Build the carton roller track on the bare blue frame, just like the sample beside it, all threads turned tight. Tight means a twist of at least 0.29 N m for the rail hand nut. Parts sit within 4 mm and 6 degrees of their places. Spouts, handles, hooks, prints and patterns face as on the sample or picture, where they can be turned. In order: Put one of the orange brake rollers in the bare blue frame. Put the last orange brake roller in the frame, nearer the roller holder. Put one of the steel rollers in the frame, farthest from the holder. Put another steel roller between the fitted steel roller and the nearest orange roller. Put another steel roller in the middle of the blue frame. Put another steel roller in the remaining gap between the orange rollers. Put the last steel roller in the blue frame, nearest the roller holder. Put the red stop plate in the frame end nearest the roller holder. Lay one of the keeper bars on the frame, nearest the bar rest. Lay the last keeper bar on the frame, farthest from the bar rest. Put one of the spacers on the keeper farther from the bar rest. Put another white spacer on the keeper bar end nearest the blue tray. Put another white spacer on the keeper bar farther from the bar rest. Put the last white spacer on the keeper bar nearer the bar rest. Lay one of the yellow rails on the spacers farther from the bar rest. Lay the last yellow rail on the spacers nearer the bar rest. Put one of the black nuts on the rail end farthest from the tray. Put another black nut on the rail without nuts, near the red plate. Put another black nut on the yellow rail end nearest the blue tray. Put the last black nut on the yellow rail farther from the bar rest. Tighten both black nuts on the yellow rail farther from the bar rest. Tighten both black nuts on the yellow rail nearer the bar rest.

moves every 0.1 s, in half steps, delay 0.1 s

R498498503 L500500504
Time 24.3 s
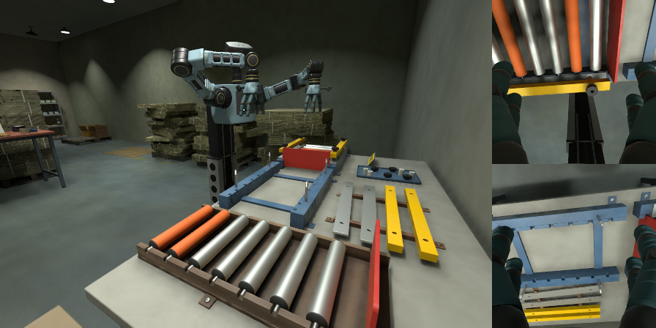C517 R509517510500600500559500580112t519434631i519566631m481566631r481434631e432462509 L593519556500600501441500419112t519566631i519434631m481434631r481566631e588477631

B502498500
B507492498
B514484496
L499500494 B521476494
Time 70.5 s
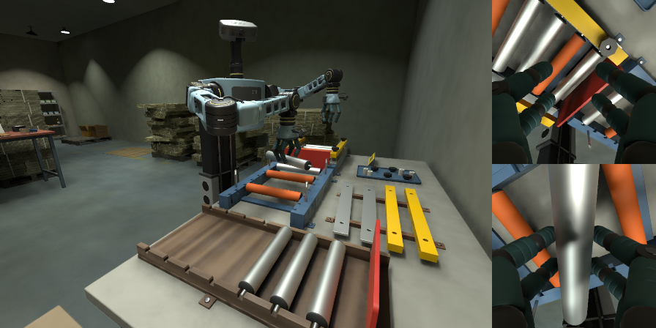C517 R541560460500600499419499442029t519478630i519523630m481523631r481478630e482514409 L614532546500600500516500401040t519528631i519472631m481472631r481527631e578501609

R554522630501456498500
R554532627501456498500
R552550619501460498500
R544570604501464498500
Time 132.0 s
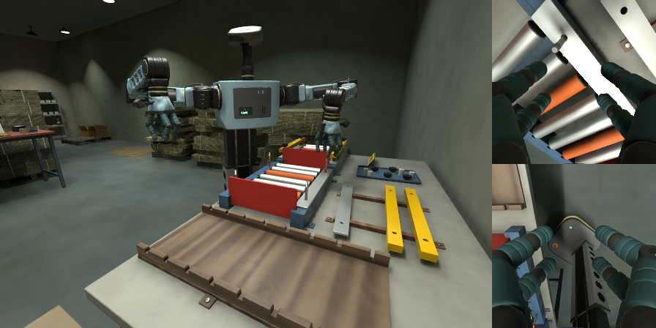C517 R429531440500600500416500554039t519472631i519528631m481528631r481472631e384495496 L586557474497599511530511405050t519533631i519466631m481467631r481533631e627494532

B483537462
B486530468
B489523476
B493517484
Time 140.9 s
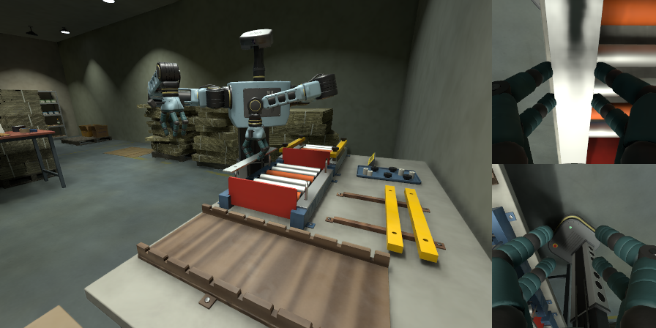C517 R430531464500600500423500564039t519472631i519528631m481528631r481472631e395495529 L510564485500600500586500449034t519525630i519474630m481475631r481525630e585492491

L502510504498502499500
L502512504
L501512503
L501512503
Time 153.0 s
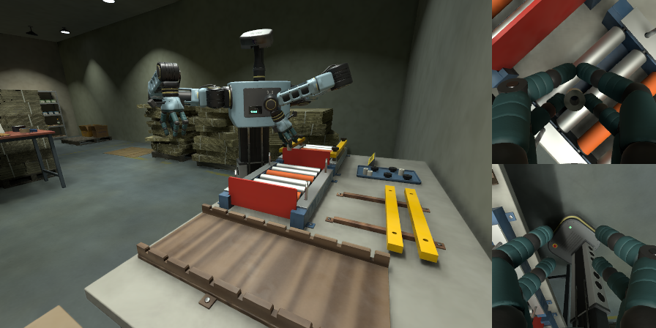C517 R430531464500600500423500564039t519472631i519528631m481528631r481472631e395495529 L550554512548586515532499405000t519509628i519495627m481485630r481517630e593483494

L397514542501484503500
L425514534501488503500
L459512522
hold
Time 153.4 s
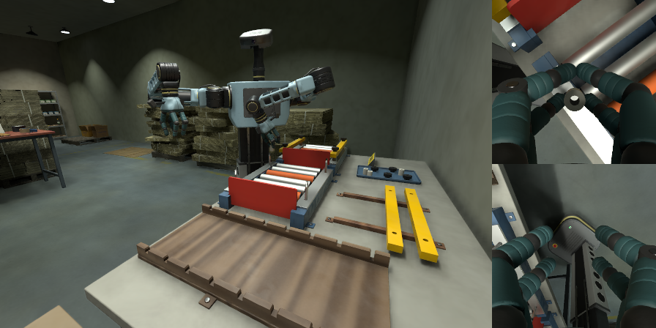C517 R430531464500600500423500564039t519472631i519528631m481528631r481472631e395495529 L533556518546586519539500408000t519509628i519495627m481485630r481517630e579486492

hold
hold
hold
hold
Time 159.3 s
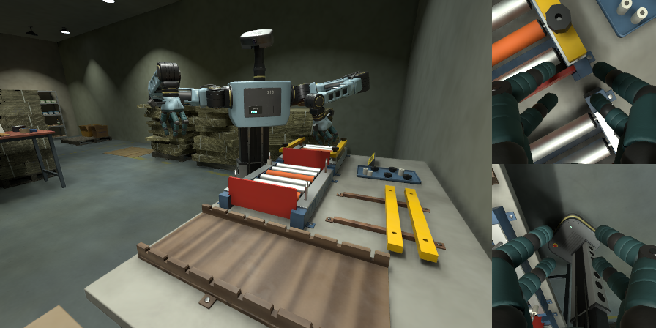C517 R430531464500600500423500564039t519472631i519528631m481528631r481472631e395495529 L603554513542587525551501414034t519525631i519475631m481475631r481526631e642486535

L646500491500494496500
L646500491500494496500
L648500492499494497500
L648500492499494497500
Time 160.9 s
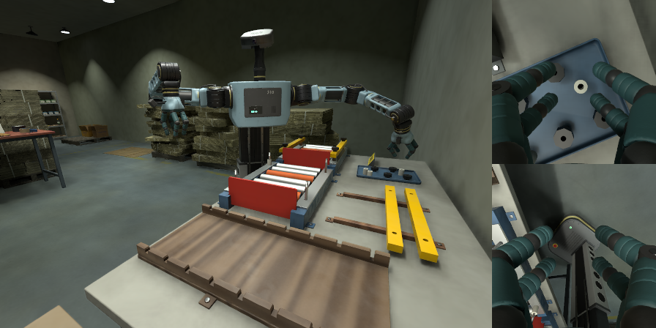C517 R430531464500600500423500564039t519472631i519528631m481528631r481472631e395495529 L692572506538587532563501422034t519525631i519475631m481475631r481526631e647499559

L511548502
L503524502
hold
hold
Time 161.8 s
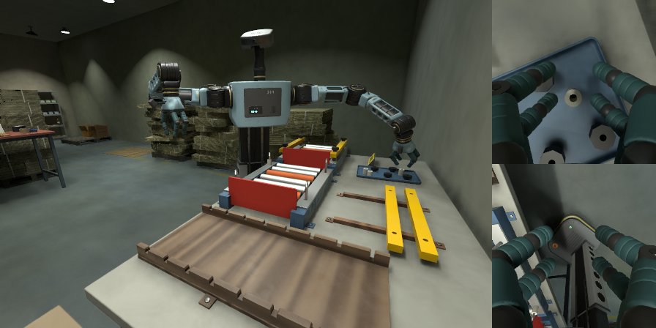C517 R430531464500600500423500564039t519472631i519528631m481528631r481472631e395495529 L695582506539586531562500422034t519525631i519475631m481475631r481526631e647501553

L498538499
L500532500t500489500i500511500m500511500r500488500
L499520502499500502500
L499510502t500499500i500502500m500502500r500498500
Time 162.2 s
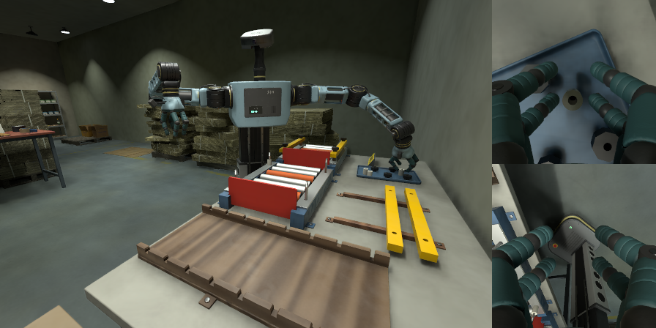C517 R430531464500600500423500564039t519472631i519528631m481528631r481472631e395495529 L694588506539586532562500422020t519518631i519482631m481481631r481519631e647502549

L499504502t500496499i500508498m500507498r500493498
L499502502t500494498i500511496m500512496r500489496
Lt500491497i500513495m500514495r500486495
Li500509497m500512496
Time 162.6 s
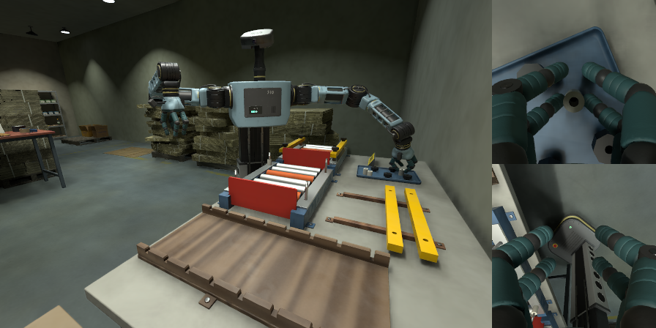C517 R430531464500600500423500564039t519472631i519528631m481528631r481472631e395495529 L694589506538587531563500422008t519513630i519489629m481484630r481517631e647502549

L499500502i500504499
Li500501500r500488496
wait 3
L499500502
L497500501
hold
hold
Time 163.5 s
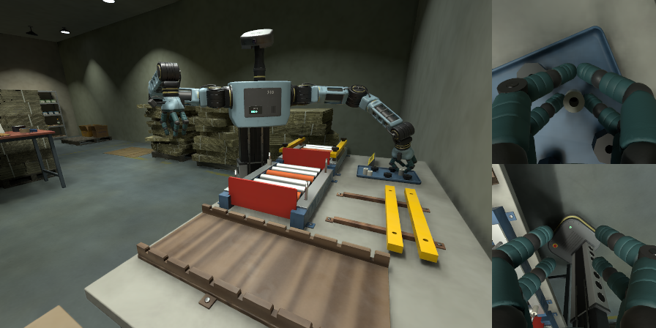C517 R430531464500600500423500564039t519472631i519528631m481528631r481472631e395495529 L694589506538587531563500422000t519510628i519495627m481484630r481516630e647502549

hold
L499498502
L499484502
L496464502
L488432500
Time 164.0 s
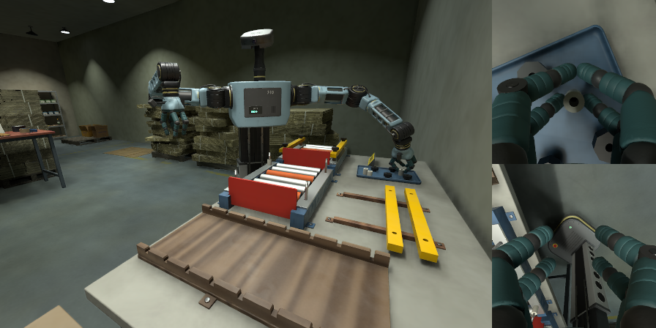C517 R430531464500600500423500564039t519472631i519528631m481528631r481472631e395495529 L694588505538587531563500422000t519510628i519495627m481484630r481516631e647502549

L478406498
L456390494
L436388489
L413398484
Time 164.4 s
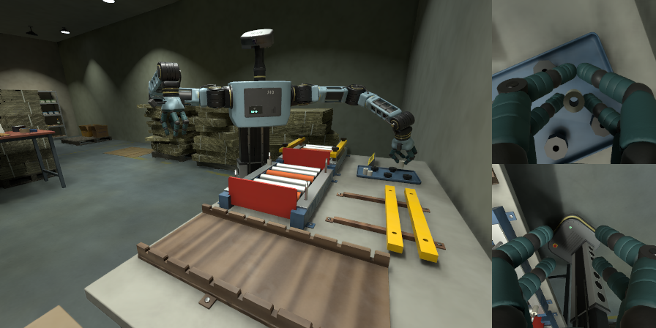C517 R430531464500600500423500564039t519472631i519528631m481528631r481472631e395495529 L689573504539587531562500422000t519510628i519495627m481484630r481516631e647500558

L397412481
L383432477
L374448476
L368464475
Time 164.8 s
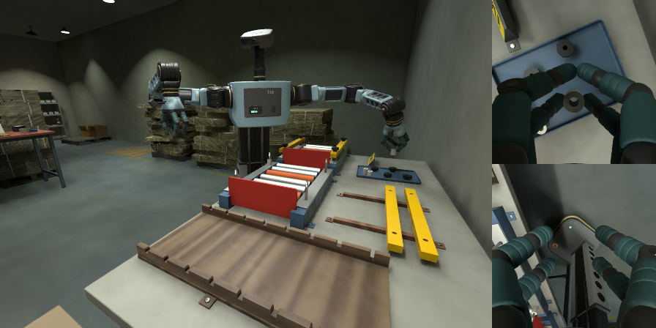C517 R430531464500600500423500564039t519472631i519528631m481528631r481472631e395495529 L673559501539587530562499422000t519510628i519495627m481484630r481516631e647498559

L365474476
L362484476
L360492475
L359496474e488478427
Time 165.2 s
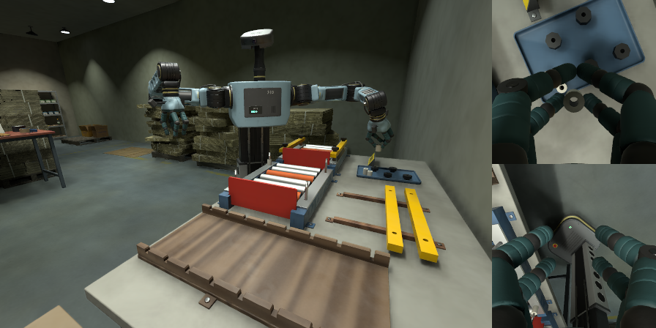C517 R430531464500600500423500564039t519472631i519528631m481528631r481472631e395495529 L650554496540587531562499422000t519510628i519495627m481484630r481516631e647496552

L360500475e481474416
L360500475e473476406
L360502475
L359504474
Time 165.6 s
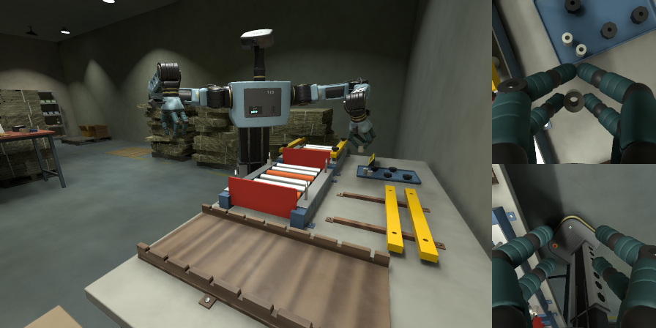C517 R430531464500600500423500564039t519472631i519528631m481528631r481472631e395495529 L630554492540586531562499422000t519510628i519495627m481484630r481516631e645493541

L360506475e446474394
L362508476e437474396
L368508478
L391512482
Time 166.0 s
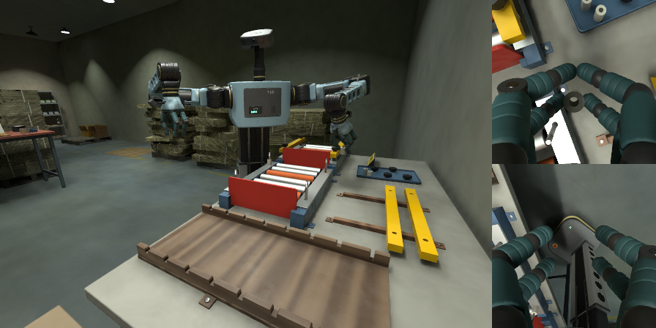C517 R430531464500600500423500564039t519472631i519528631m481528631r481472631e395495529 L605555486540586531562500422000t519510628i519495627m481484630r481516631e634489520

L418514487
L452514494
hold
hold
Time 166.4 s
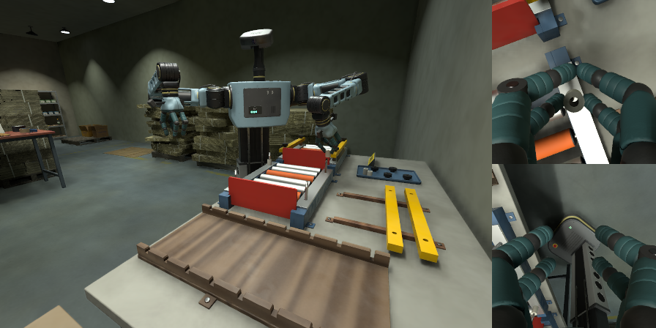C517 R430531464500600500423500564039t519472631i519528631m481528631r481472631e395495529 L592557484540586531562500422000t519510628i519495627m481484630r481516631e628489512

hold
hold
hold
hold
hold
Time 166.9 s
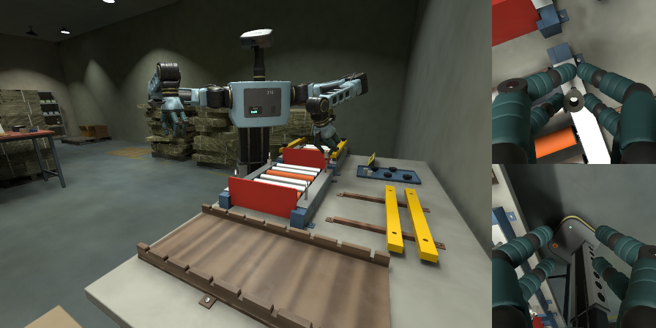C517 R430531464500600500423500564039t519472631i519528631m481528631r481472631e395495529 L591557484539587531562500422000t519510628i519495627m481484630r481516631e628490512

L503498502
hold
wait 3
L504502505
L505506508498500499500
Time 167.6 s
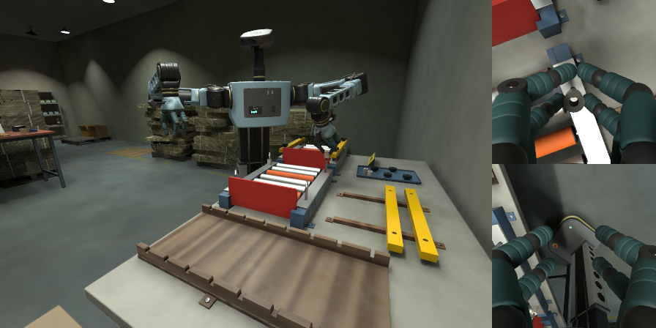C517 R430531464500600500423500564039t519472631i519528631m481528631r481472631e395495529 L592557484539587531562500422000t519510628i519495627m481484630r481516631e628490513

L505510508
L502512504
L501512503
L502514501
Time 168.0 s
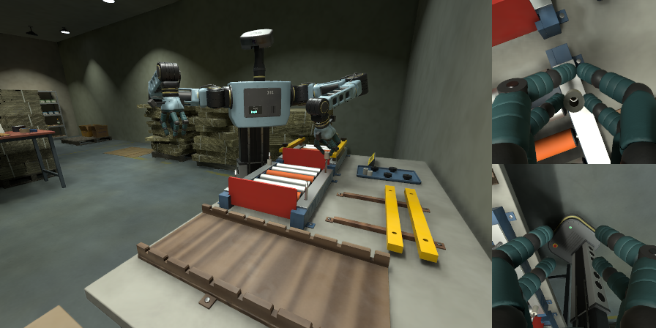C517 R430531464500600500423500564039t519472631i519528631m481528631r481472631e395495529 L592559484539587531562500422000t519510628i519495627m481484630r481516631e629490513

L501514503
L501512503
hold
hold
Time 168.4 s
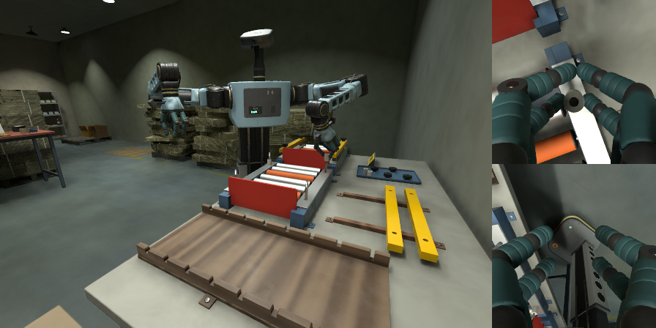C517 R430531464500600500423500564039t519472631i519528631m481528631r481472631e395495529 L592561484539587531562499422000t519510628i519495627m481484630r481516631e628491512

hold
L502502504
L502518504
L503538502
L502556501
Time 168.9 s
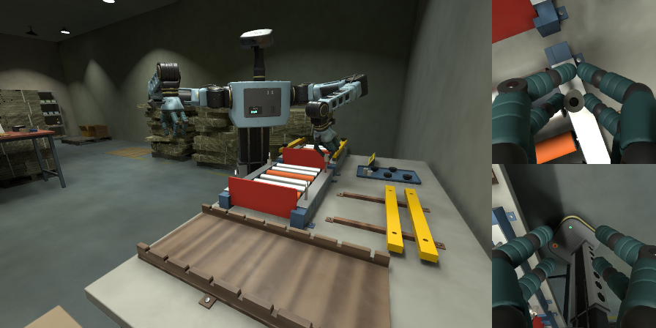C517 R430531464500600500423500564039t519472631i519528631m481528631r481472631e395495529 L592563484539587531562500422000t519510628i519495627m481484630r481516631e628492512

L502564501
L501558503
L501544503r500489496
L501526503t500505502i500494502m500506498r500494498
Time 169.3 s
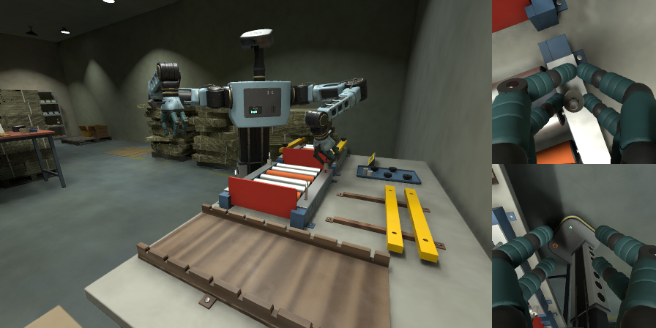C517 R430531464500600500423500564039t519472631i519528631m481528631r481472631e395495529 L592572484539586531563500422000t519510628i519495627m481484630r481516631e627496510

L501514503t500513503i500484504m500495500r500505500
Lt500518503i500477504m500487501r500513501
Lt500515501i500481502m500486500r500514500
Li500488501m500490500r500510500
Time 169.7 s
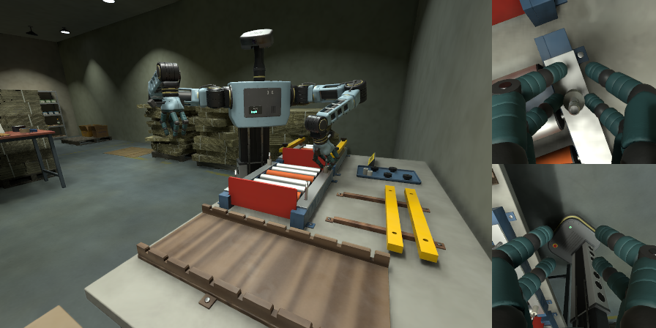C517 R430531464500600500423500564039t519472631i519528631m481528631r481472631e395495529 L592575484539587531562499422023t519521631i519482630m481480631r481521631e627498510

hold
Lt500501500m500499500r500501500
hold
L502490504
L502476504
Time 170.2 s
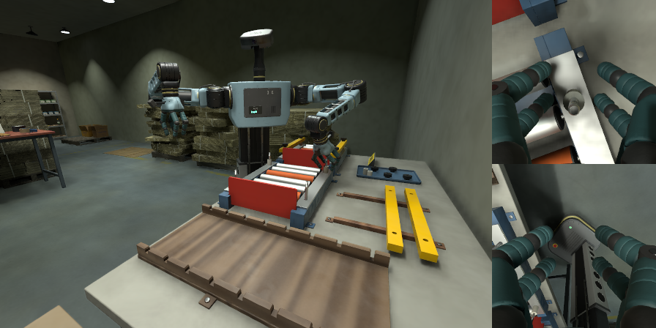C517 R430531464500600500423500564039t519472631i519528631m481528631r481472631e395495529 L592575484539587531562499422043t519530631i519471631m481470631r481530631e627498510

L507454504t500499500i500502500m500502500r500498500
L513430506500498500500t500495499i500508498m500507499r500493499
L538424514501494498500t500499500i500502500m500501500r500499500e525464532
L572436523504490498500t500496500i500506499m500506499r500494499e542468554
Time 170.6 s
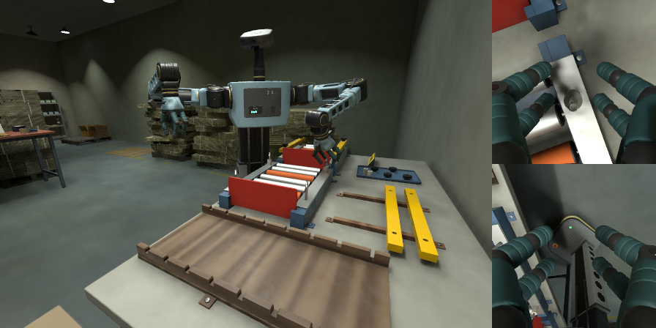C517 R430531464500600500423500564039t519472631i519528631m481528631r481472631e395495529 L593569484539587531563499422040t519528631i519473631m481472631r481528631e628495512

L604460533506486494500t500498501i500500501m500501501r500499501
L622480538506486494500t500498500i500504500m500504500r500496500
L628492541506484494500i500499500m500500501r500500501
L629498542506484494500m500499500r500501500
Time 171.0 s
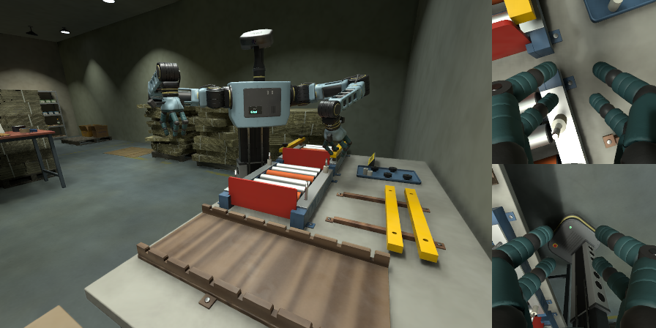C517 R430531464500600500423500564039t519472631i519528631m481528631r481472631e395495529 L607560489539585535568500426033t519525631i519476631m481476631r481525631e636491523

L628504541507484493500i500498500
L628508541507484493500m500499500
L626518540507486493500
L624532539506486494500e518514558
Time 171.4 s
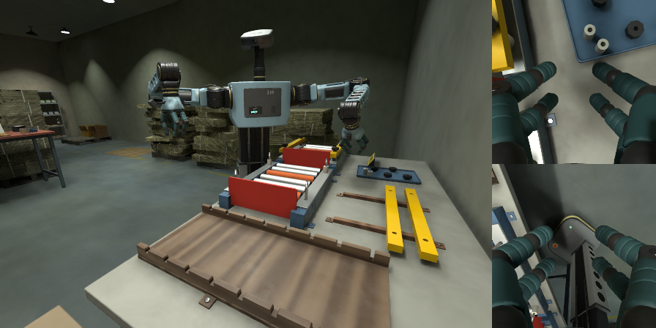C517 R430531464500600500423500564039t519472631i519528631m481528631r481472631e395495529 L628561495537583541574500433034t519525631i519475631m481475631r481525631e643493537

L613552537506486494500
L596574531505488496500
L570580524503492495500
L543576515
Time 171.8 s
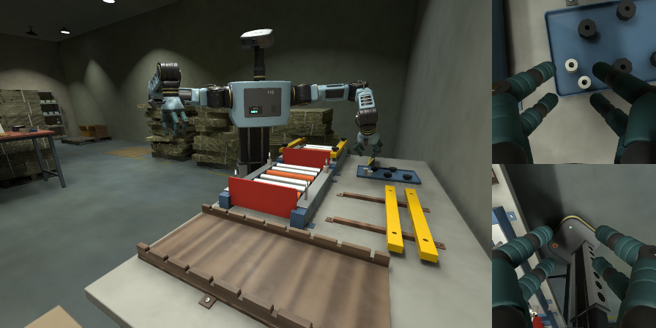C517 R430531464500600500423500564039t519472631i519528631m481528631r481472631e395495529 L648570502535581548580501440034t519525631i519475631m481475631r481525631e646497544

L521556508
hold
hold
hold
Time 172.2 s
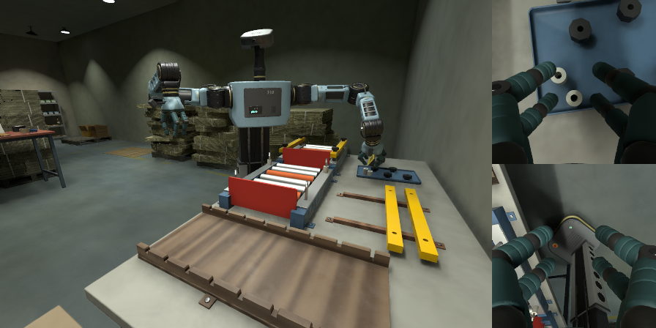C517 R430531464500600500423500564039t519472631i519528631m481528631r481472631e395495529 L652578503536580549581500441034t519525631i519475631m481475631r481525631e646499543

L499500502500500500500
hold
hold
L502520501
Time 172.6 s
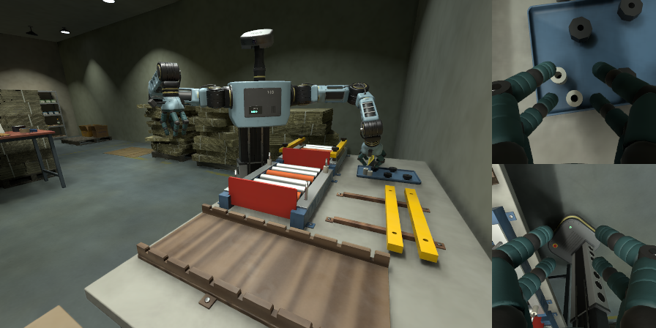C517 R430531464500600500423500564039t519472631i519528631m481528631r481472631e395495529 L652579503536580549581500441034t519525631i519475631m481475631r481525631e645499543

L503540502
L503550502
L502546501t500495500i500505500m500505500r500494500
L502532501t500496500i500503500m500504500r500496500
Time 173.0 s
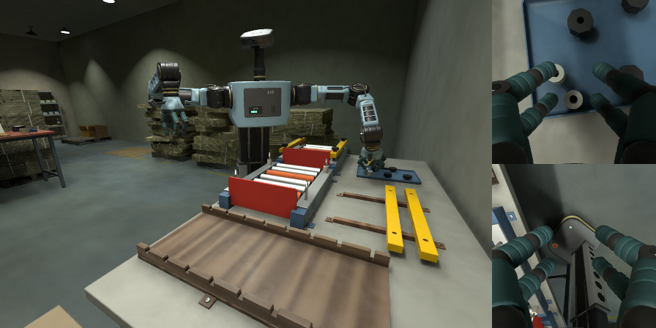C517 R430531464500600500423500564039t519472631i519528631m481528631r481472631e395495529 L652585503536580549581500441033t519525631i519475631m481475631r481525631e645500541

L501518503i500506499m500506499r500493499
L499508502t500497500i500503500m500504500r500496500
L499504502t500496500i500504500m500504500r500496500
Li500503501m500503501r500496501
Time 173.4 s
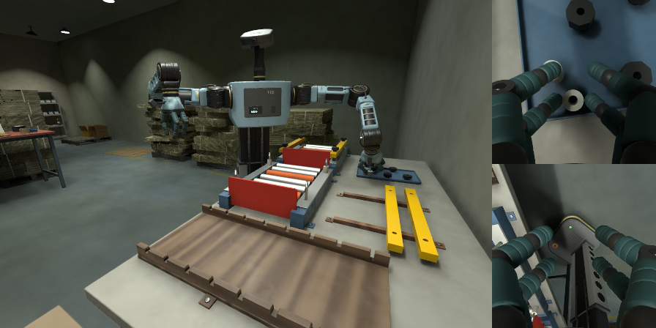C517 R430531464500600500423500564039t519472631i519528631m481528631r481472631e395495529 L653588503536580549581500441023t519520631i519480630m481481630r481519631e644502539

Lt500496500i500504500m500504500r500496500
Lt500496500i500504500m500499500r500500501
Lt500499500i500502499m500503499r500496499
Lt500498499i500506498m500508497r500491497
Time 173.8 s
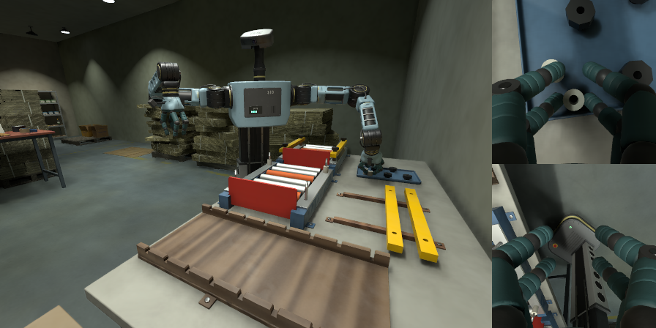C517 R430531464500600500423500564039t519472631i519528631m481528631r481472631e395495529 L653588503536580549581500441014t519515631i519485631m481482631r481517632e644502539

Lt500495497i500510496m500514495r500486494
L499490502
L499474502
L494446501500502500500t500499500
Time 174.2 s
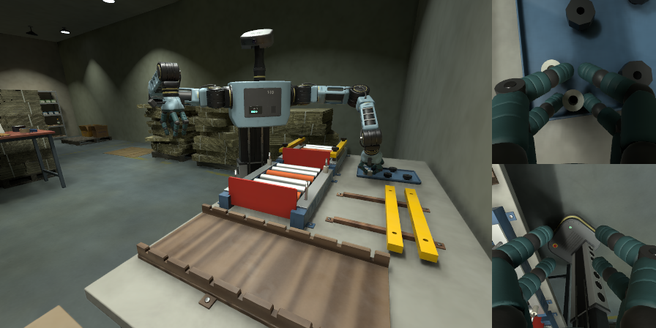C517 R430531464500600500423500564039t519472631i519528631m481528631r481472631e395495529 L652588503536580549581500441002t519511628i519493627m481483631r481515631e644502539

L487416499500506500500
L471392494500512500500
L452382487500522500500
L432386481500530500500
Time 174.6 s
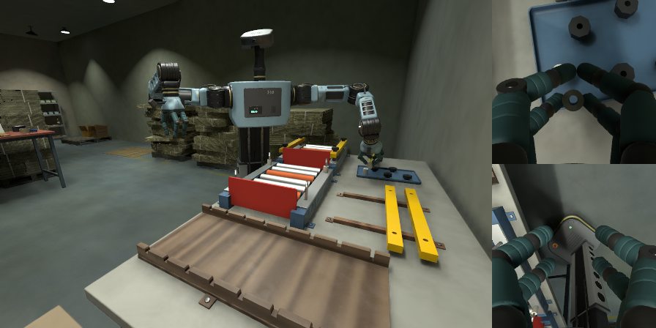C517 R430531464500600500423500564039t519472631i519528631m481528631r481472631e395495529 L650574502538580547578500437000t519510628i519494627m481483631r481515631e646499543

L412398474503538499500
L401414470503544499500
L393434467503548499500
L391452468502550501500
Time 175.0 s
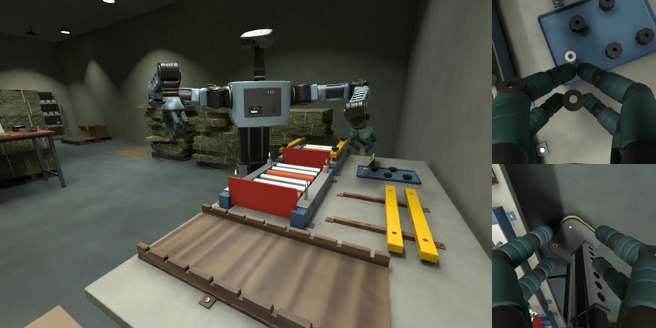C517 R430531464500600500423500564039t519472631i519528631m481528631r481472631e395495529 L636558497547580537562500422000t519510628i519494627m481483631r481515631e645495543

L388464469502550501500e472464431
L390474470500550500500e459458421
L390484470500550500500e451450419
L390490470502548501500e444448419
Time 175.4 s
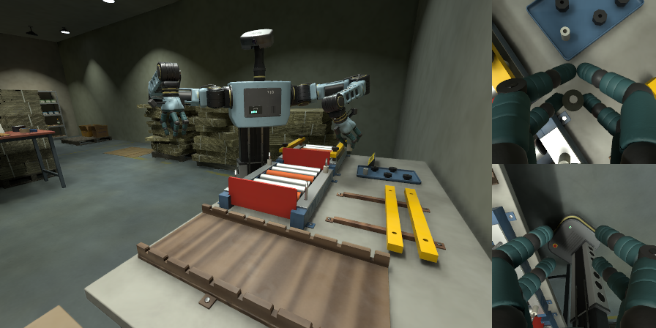C517 R430531464500600500423500564039t519472631i519528631m481528631r481472631e395495529 L618552491556579522537500407000t519510628i519494627m481483631r481515631e641490532

L391494468501548503500
L390498470501550503500e430462422
L390500470501550503500e423460427
L391500471501550503500e418466431
